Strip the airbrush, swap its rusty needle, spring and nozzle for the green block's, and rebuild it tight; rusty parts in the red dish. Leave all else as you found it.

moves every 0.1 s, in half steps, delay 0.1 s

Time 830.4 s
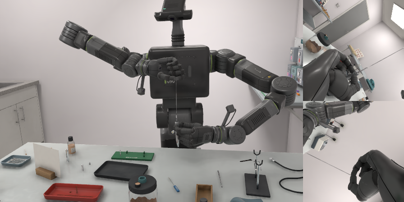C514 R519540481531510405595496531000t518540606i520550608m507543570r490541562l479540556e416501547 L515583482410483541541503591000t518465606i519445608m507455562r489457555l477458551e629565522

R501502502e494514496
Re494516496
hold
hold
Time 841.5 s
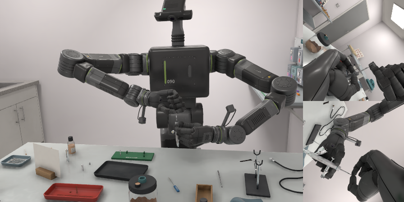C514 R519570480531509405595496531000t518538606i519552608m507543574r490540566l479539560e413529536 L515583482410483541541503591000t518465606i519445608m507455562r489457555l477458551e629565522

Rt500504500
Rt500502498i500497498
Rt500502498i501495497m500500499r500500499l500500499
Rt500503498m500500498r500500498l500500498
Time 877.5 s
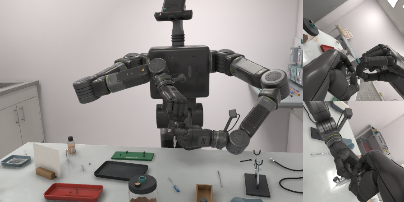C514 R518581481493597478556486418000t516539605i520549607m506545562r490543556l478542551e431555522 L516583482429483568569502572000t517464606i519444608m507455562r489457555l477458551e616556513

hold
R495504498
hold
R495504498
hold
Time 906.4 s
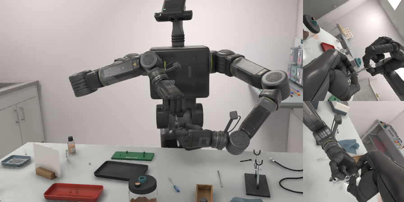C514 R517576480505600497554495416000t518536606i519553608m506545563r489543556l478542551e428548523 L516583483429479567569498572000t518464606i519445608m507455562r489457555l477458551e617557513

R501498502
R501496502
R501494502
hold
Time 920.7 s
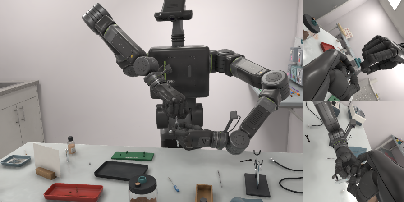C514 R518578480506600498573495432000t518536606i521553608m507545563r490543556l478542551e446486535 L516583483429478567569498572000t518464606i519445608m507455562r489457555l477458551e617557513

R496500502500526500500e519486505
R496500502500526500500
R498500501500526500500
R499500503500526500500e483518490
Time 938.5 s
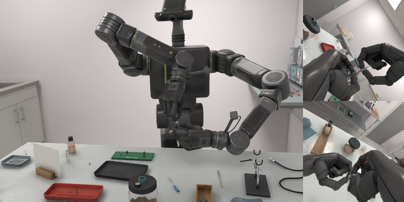C514 R517578481499600497455497411000t518537606i520554608m506545563r490542556l478542551e459497522 L516583483429479567569498572000t518464606i519445608m507455562r489457555l477458551e617557513

R501498502501498502500t501506497
R500498500502494504500t500503499i500497498
R497498499502482504500t499500500i500501500
R497498499502466499500t500499500
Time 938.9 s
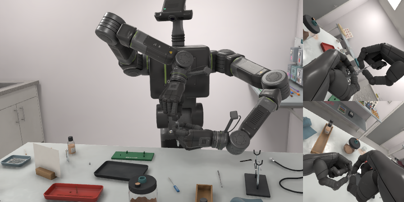C514 R517578481498600497457497410000t518536606i520554608m506545563r490543556l478542551e460496522 L516583483429479567569498572000t518464606i519445608m507455562r489457555l477458551e617557513

R498498501501444497500t500498500i500502500
R498498501500424496500t501498500i500502500
R498498501500408496500t500496500i500504500e405526522
R500500500500400496500t500494501i499507500m500499505r500498503l501498502
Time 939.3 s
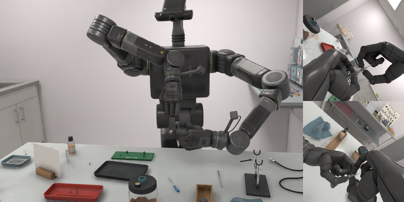C514 R517578480499600498493498400001t518534606i520556608m506545563r490543556l478542551e448499524 L516583483429479567569498572000t518464606i519445608m507455562r489457555l477458551e617557513

R500498500500408496500t499496500i498505500m500498507r500497504l500499503e427530523
R500498500500422496500t499500500i498503500m500498508r500498507l501498506
R503498501500428496500m500500506l500499503
R504498500498432496500t500502500m500501504r500500504
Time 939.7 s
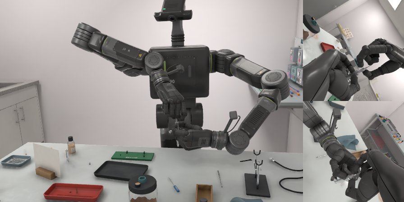C514 R517578480503600499554498416008t518529607i518562608m506543570r490540560l478541554e433504529 L516583483429479567569498572000t518464606i519445608m507455562r489457555l477458551e617557513

R504498500498434496500r500500502l500500502e465572491
R503498501499434498500r500500502e471604480
R501500502501428497500m500500501r500500502e484622474
R501498502499420498500l500500502e509622470 Le497502499
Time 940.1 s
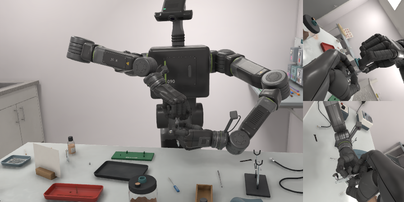C514 R518578480505600501587496450007t518531607i518562608m506543573r490540565l478540557e427518527 L516583483429479567569498572000t518464606i519445608m507455562r489457555l477458551e617557513

R502500504499410498500
R504498505500402496500
R506496504500394496500l501499501
R504498505500392496500
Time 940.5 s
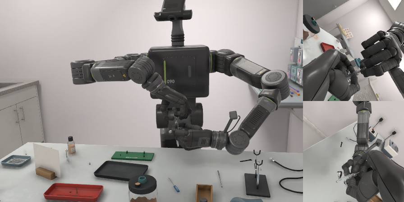C514 R518578480505600505599494509007t518531607i518562608m506543574r490540566l478540559e432538520 L516583483429479567569498572000t518464606i519445608m507455562r489457555l477458551e617557513

R505498507498390496500e608504457
R503498507499392498500e614486465
R501498506499396498500e616482471
R500496504499414498500
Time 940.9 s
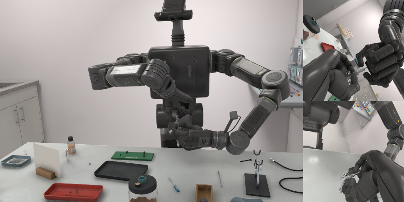C514 R519578481504600509564491576007t518531607i518562608m506543574r490540566l479539560e453540511 L516583483429479567569498572000t518464606i519445608m507455562r489457555l477458551e617557513

R500498504498428501500e579468491 Le500502500
R498498505498434501500e572432499
R498498505498438501500e572416505
R497496503497442499500e573418512
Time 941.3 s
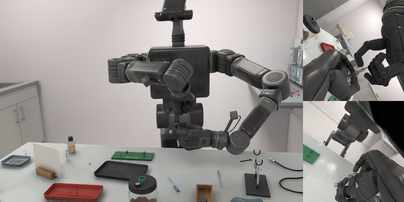C514 R519579482501599510514490598007t518531607i518562608m506543574r490540566l479539560e470533509 L516583483429479567569498572000t518464606i519445608m507455562r489457555l477458551e617557513

R496496502499460498500e555446511
R496498502
hold
hold
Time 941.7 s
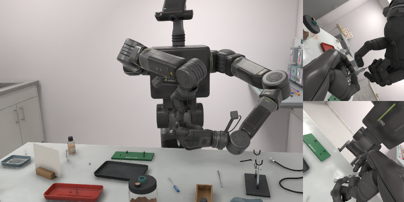C514 R519578482499600510486490598007t518531607i518562608m506543574r490540566l479539560e480521511 L517583483429478567569498572000t518464606i519445608m507455562r489457555l477458551e617557513

hold
hold
R498498505
hold
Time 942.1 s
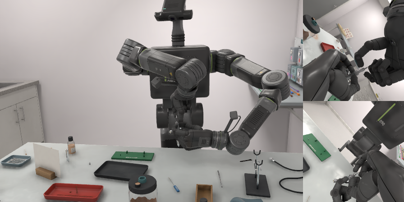C514 R519578482499600510486490598007t518531607i518562608m506543574r490540566l479539560e480521511 L516583483429479567569498572000t518464606i519445608m507455562r489457555l477458551e617557513

hold
R496498502499502498500t500502500i500498500
R496498502498504496500t500505500i501495500
R497498503498506496500e484508498
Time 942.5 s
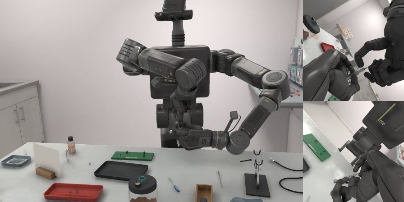C514 R519578482499600510486490599006t518531607i518562608m506543574r490540566l479539560e479521511 L516583483429479567569498572000t518464606i519445608m507455562r489457555l477458551e617557513

R499498503499510498500i501495500e484514498
R499498503500522500500i500495500
R499498503501534502500t500496500i500495500
R498498501501550502500t500497499i500499499e455516498
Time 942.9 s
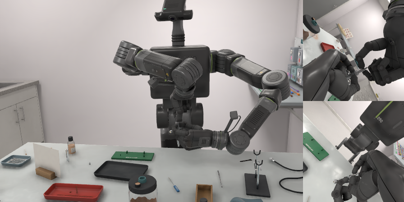C514 R519578482501600509495491599000t518536607i519556608m506543574r490540566l479539560e475522510 L516583483429479567569498572000t518464606i519445608m507455562r489457555l477458551e617557513

R498498501501564502500t500502498i500498498m500500499r500500499l500500499
R496498500501572502500t501506498i501496497m500500497r500500497l500500497e422530502
R498498501501574502500t501506498i501495497l501500497
R498498501500574500500t501503499i501496498m500500497r500500497e416520513
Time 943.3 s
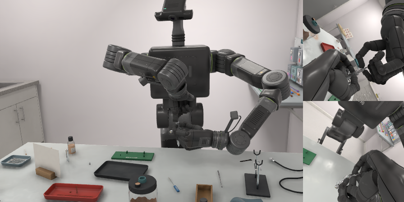C514 R519578481503600509543491590000t518536606i519554607m506543572r490540564l479539558e459527511 L516583483429479567569498572000t518464606i519445608m507455562r489457555l477458551e617557513

R498496501500572500500t500503498i501495497m500500497r500500497l501500497e419514519
R498498501501572502500t500504498m500500497
R497498499501574502500t500505497i501494496m500500497r500500497
R497498499501574502500m500500497r500500497l500500498e431484533
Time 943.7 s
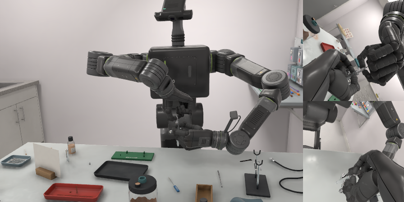C514 R519578481506600507578491562000t518536605i519554607m506543569r491540561l480539555e446528514 L516583483429479567569498572000t518464606i519445608m507455562r489457555l477458551e617557513

R496498500501572502500t500506497i501492496m500500497l500500498
R496498500501572502500m500500497r500501497l500501498e446466537
R498498501501572502500m500500497
R498498501501574502500m500501498l500501499
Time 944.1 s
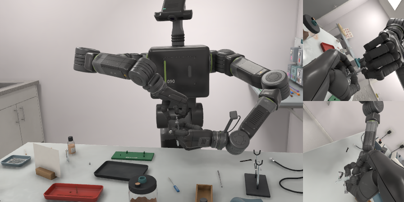C514 R519578480507600504599492515000t518536605i519554608m506543565r491540558l479539553e433524521 L516583483429479567569498572000t518464606i519445608m507455562r489457555l477458551e617557513

R496498502499572503500r499501499l500501499e487426534
R498500501500572504500
R498500501502572504500
R498498501501556502500m500501499r500502499l500501499e556392528
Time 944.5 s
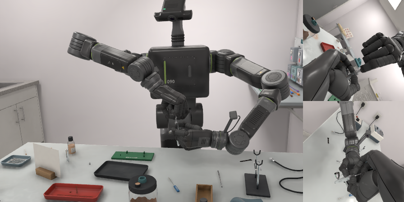C514 R518578480507600501593494463000t518536605i519554608m506544563r490541557l479541552e430509528 L516583483429479567569498572000t518464606i519445608m507455562r489457555l477458551e617557513

R499498503500540500500
R499498503501532502500
R496500502501532502500e578428522
R496498502501530502500t500504499i501494497e564448520
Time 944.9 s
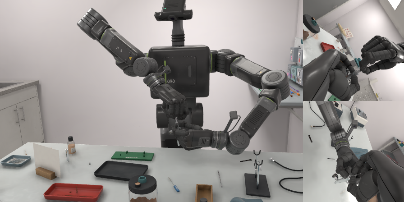C514 R518578480506600499576495435000t518536605i519554608m506545562r490543556l478542551e443489534 L516583483429479567569498572000t518464606i519445608m507455562r489457555l477458551e616557513

R497498503501530502500t500503499i501495497e538472512
R497500503501532502500t500504499i501494497e515492504
R498500501500534500500t500505498i501494496
R498500501500534500500t500506498i502493496e482520488
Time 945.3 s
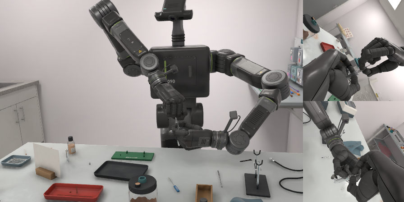C514 R518578480505600499560496420000t518536606i519554608m506545562r490543556l478542551e452481537 L516583483429479567569498572000t518464606i519445608m507455562r489457555l477458551e616557513

R498498501500540500500t500507497i502492495e476528480
R497498503501556502500e481536471
R497498503501568502500e497540464
R498498505501574502500e514538463
